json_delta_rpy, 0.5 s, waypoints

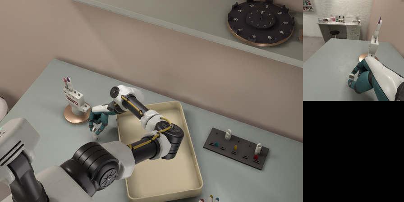R 380 -432 883, -9 55 -83, 99 16 0, 5, tips 16 31 124, 16 58 125, 7 43 71, -10 40 63, -21 40 57. Base. Camera -495 101 2290, 45 -44 -78, -71 -71 -1

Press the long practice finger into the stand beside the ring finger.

{"arm": {"position": {"x": 0.6, "y": 0.0, "z": -0.2}, "grip": 0.00, "thumb": {"thumb_x": -0.1, "thumb_y": 11.6, "thumb_z": -2.7}, "index": {"index_x": 1.0, "index_y": -11.2, "index_z": -2.9}, "middle": {"middle_x": 0.1, "middle_y": 0.1, "middle_z": -5.9}, "ring": {"ring_x": 0.1, "ring_y": 0.9, "ring_z": -5.7}, "little": {"little_x": -0.3, "little_y": 1.1, "little_z": -4.1}}, "base": {"forward": 0.3, "left": 0.0, "turn_left": 0.0}}
